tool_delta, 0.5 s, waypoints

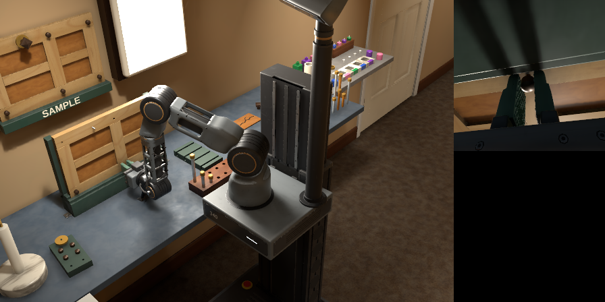R -425 1051 1486, -71 0 70, -70 0 -71, 14. Base. Camera 1964, -3 56 83, 100 5 0

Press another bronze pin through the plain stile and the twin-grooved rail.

R500500522500500500486 B500500500
